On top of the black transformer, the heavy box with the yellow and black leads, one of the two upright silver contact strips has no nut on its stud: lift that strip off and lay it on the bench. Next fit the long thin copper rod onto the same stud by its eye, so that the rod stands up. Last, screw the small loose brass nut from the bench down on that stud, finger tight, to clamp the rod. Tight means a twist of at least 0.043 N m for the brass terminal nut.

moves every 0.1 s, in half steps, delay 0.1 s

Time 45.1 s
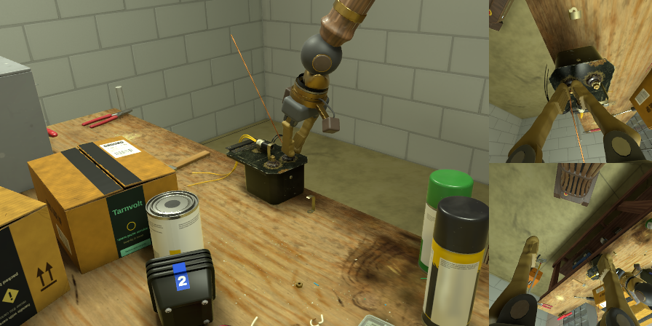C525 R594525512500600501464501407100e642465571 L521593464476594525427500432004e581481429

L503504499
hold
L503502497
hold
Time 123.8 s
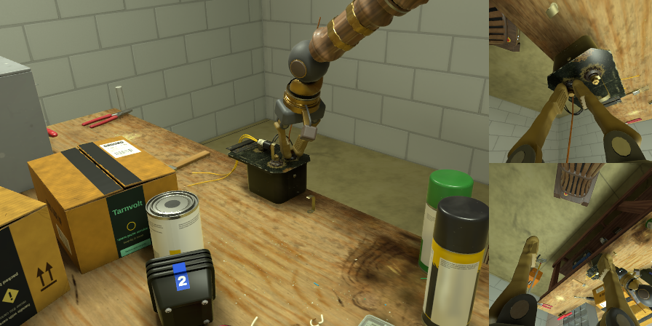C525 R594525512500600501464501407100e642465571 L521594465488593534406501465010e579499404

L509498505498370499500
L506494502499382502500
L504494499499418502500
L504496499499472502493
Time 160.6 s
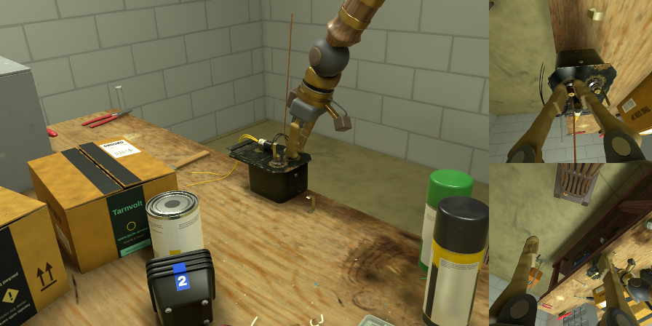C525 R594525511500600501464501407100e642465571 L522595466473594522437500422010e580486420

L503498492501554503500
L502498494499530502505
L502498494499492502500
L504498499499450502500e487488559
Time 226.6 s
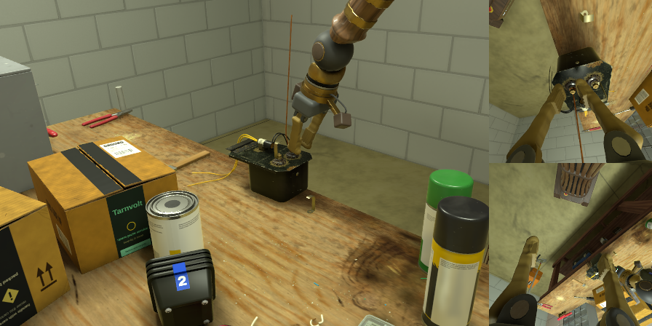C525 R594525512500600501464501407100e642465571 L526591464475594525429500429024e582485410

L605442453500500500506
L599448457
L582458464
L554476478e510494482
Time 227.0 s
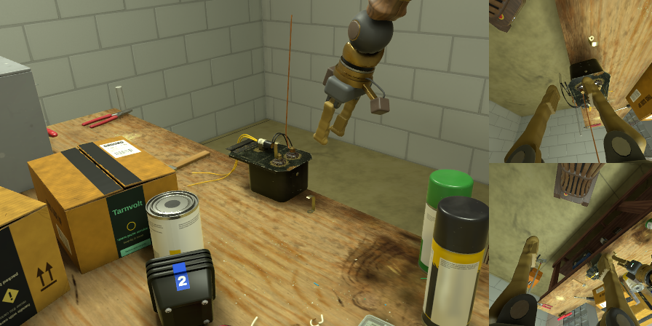C525 R594525512500600501464501407100e642465571 L541582457474593526429500429040e592470406

Le494516485
L514498496
hold
hold
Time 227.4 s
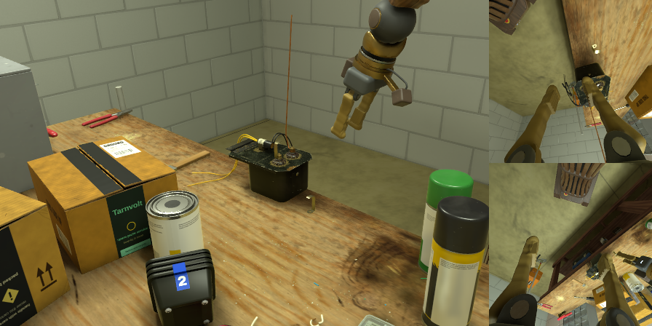C525 R594525512500600501464501407100e642465571 L547578454475593525429500429040e596466404

hold
hold
hold
hold
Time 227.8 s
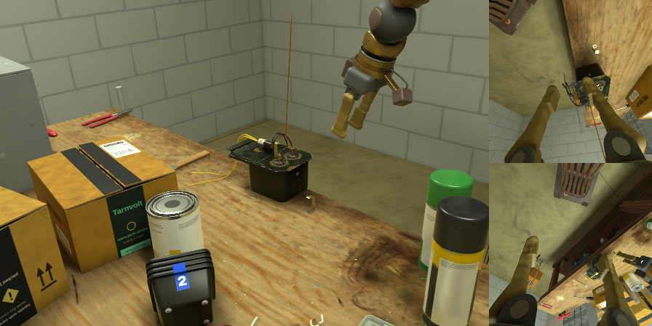C525 R594525512500600501464501407100e642465571 L547578454475593525429500429040e596466403

hold
hold
hold
hold
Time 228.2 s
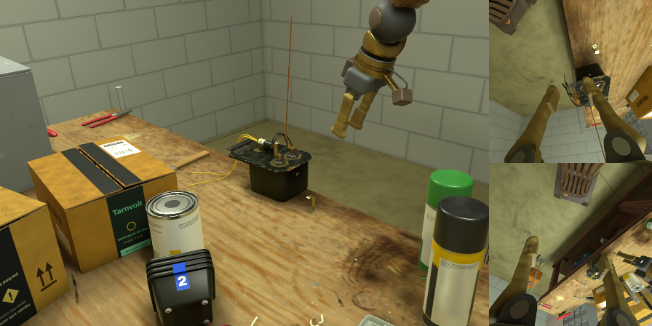C525 R594525512500600501464501407100e642465571 L547578454475593525429500429040e596466403

done
